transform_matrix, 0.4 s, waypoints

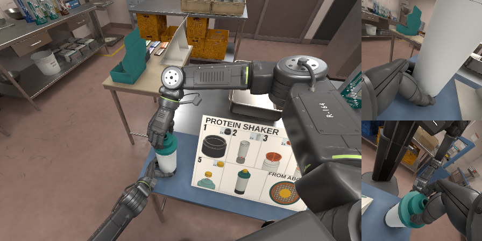R 442 -78 226, 0 0 -100, -68 74 0, 48, tips 12 7 104, 18 67 105, 3 69 105, -11 63 102, -23 64 92. L 446 -72 35, 15 -85 -50, -99 -17 0, 65, tips 13 -1 104, 18 -78 105, 4 -79 105, -10 -77 102, -23 -76 91. Base. Camera 128 -26 662, 64 -22 -73, -32 -95 0
right matrix: -0.736 -0.677 0.003 0.442 -0.677 0.736 0.001 -0.078 -0.003 -0.001 -1.000 0.226; gripper: 0.048; thumb: 0.012 0.007 0.104; index: 0.018 0.067 0.105; middle: 0.003 0.069 0.105; ring: -0.011 0.063 0.102; little: -0.023 0.064 0.092
left matrix: 0.085 -0.985 0.148 0.446 -0.490 -0.171 -0.855 -0.072 0.868 0.000 -0.497 0.035; gripper: 0.065; thumb: 0.013 -0.001 0.104; index: 0.018 -0.078 0.105; middle: 0.004 -0.079 0.105; ring: -0.010 -0.077 0.102; little: -0.023 -0.076 0.091
base: 0.000 0.000 0.000

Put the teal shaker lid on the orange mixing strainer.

right matrix: -0.736 -0.677 0.003 0.443 -0.677 0.736 0.001 -0.078 -0.003 -0.001 -1.000 0.215; gripper: 0.033; thumb: 0.013 0.024 0.102; index: 0.017 0.056 0.104; middle: 0.004 0.063 0.104; ring: -0.011 0.062 0.102; little: -0.023 0.063 0.092
left matrix: 0.089 -0.985 0.147 0.447 -0.493 -0.172 -0.853 -0.072 0.866 0.003 -0.501 0.032; gripper: 0.050; thumb: 0.011 -0.037 0.099; index: 0.016 -0.059 0.105; middle: 0.004 -0.068 0.105; ring: -0.010 -0.071 0.102
